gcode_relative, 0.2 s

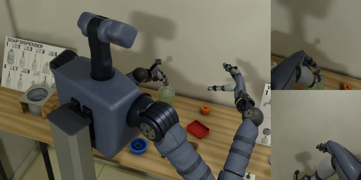R 456 -214 1346, 2 98 -18, 92 5 40, 96, tips 15 -12 123, 21 106 124, 4 106 125, -13 107 122, -28 104 102. L 598 141 1065, 55 -46 -70, -64 -77 0, 7, tips 15 -31 124, 16 -62 126, 7 -45 66, -10 -41 59, -22 -40 54. Base. Camera -577 -716 2201, 57 52 -64, 67 -74 -1

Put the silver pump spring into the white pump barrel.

T2 G91 G1 X0.2 Y0.0 Z-10.6 A0.0 B0.0 C0.0 S0.0
T2 M100 (thumb) 1.7 -0.1 -0.5
